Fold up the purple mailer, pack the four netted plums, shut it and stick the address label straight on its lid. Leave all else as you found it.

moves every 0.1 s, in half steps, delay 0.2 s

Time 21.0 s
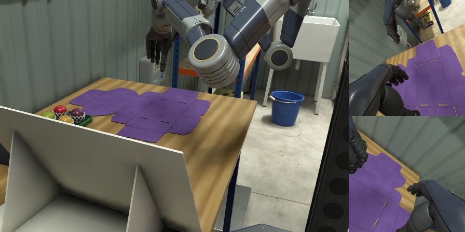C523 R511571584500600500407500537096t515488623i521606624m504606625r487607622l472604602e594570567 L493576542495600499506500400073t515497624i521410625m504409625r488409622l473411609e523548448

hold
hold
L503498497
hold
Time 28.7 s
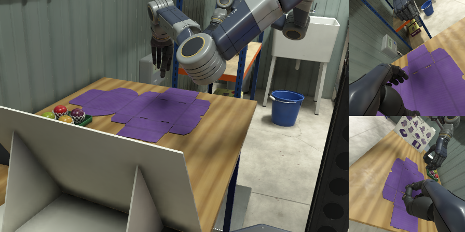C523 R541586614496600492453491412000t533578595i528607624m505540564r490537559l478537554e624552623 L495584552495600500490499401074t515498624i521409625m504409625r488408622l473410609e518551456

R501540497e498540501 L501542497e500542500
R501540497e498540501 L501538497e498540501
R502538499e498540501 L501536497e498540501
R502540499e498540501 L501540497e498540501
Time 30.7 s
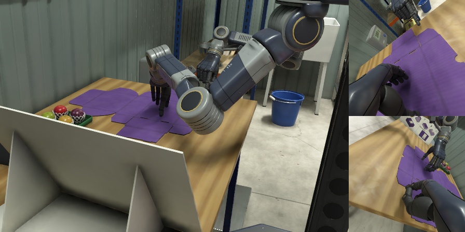C523 R541619614496600492453491412000t533578595i528607624m505540564r490537559l478537554e625581622 L496620553495600501489500401074t515498624i521409625m504409625r488408622l473410609e520582456

Li500498500
hold
Lt501499501i500497501
hold
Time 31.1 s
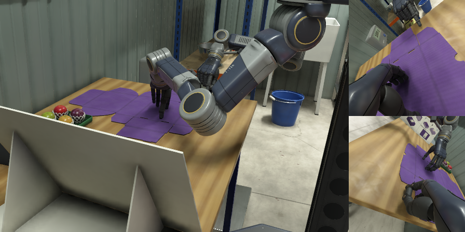C523 R542622615496600492453491412000t533578595i528607624m505540564r490537559l478537554e624582621 L496621553495600502489501401075t515499624i521410625m504409625r488408622l473410609e521583456

L500522496498500501500
Li499496500
R498498501 Li499495499
hold
Lt501499500
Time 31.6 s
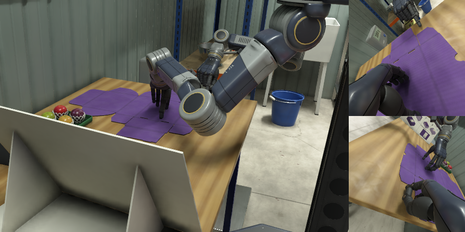C523 R542622615496600492453491412000t533578595i528607624m505540564r490537559l478537554e624582621 L496621553495600502489501401074t515498625i521410626m504409625r488408622l473410609e521583456

Li500496499
hold
R499506496 Li500496500
R498518490 L500524496
R496520484 Lm500499500
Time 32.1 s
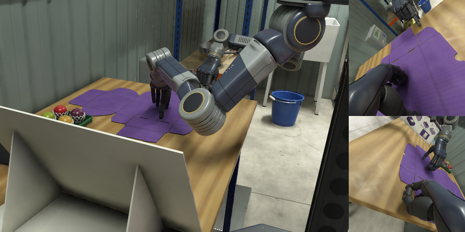C523 R542621615496600492453491412000t533578595i528607624m505540564r490537559l478537554e624582621 L496621553495600501489501401075t515499624i521408625m504409625r488408622l473410609e520583456

R493510483500502500500 Lm500499501
R493504483i501503498
R493504483i501503498
R495504487i501503497 Lt501499501
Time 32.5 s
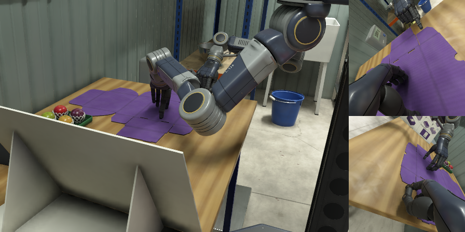C523 R541624612496600492453491412000t533578595i528607624m505540564r490537559l478537554e624584619 L496621553495600502489501401075t515498624i521408625m504408625r488408622l473410609e520583456

R496504491
Ri501505496
Ri501505496 L500524496
Ri501506496 Lt500493500i500503500m500501500
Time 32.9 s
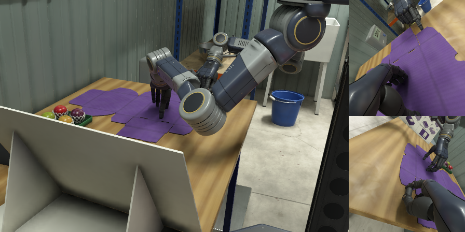C523 R540624610496600491452490413000t533578595i528606623m505540564r490537559l478537554e624584619 L496621553494600501489501401077t515499625i521405625m504409625r488408622l473410609e520583456

Lt500487500i500507501m500502500
R499498496i501509496 Lt501481500i500510501m500504500
R499494496i501510496 Lt501483500i500509501
R498490494i501507499 Lt501486501i500508501m500502501
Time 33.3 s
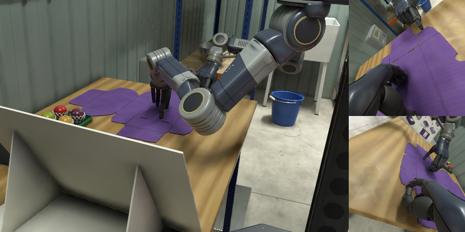C523 R540624610496600492452491413000t533578595i529607620m505540564r490537559l478537554e624585619 L496621553494600501489500401077t515499625i521406625m504409625r488408622l473410609e520583456

R497486493i501511497 Lt500489500i500507500
R497482493i500506499 Lt500493500i500506500m500499500
R496476491i500507498e500490511 Lt500496500i500504500m500498500
R495472487 Lt500498500
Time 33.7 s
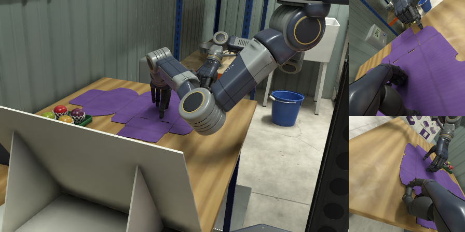C523 R540623610496600492452491413000t533578595i529607621m505540564r490537559l478537554e624584619 L496621553494600501489500401072t515496625i521407625m504412625r488408622l473410609e520583456

R493470483 Lt500499501i500503501
R493470477 Lt500500501i500502501m500497501
R491472473
R489476472i501509497 Lt500501500m500498500
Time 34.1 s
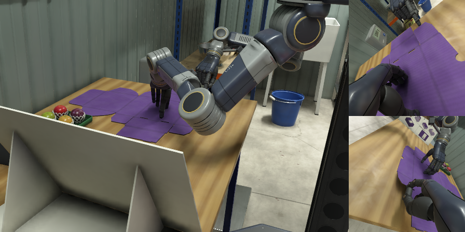C523 R540617609496600492452491412000t533578595i528607622m505540564r490537559l478537554e624582621 L496621553494600501489500401071t515495624i521408625m504412625r488408622l473410609e520583456

R494486485498500501500i501510497
R504502509493500505500i501511497
R509526529490500506500i501509497
R511548539486500508500i500501500 Li500501500
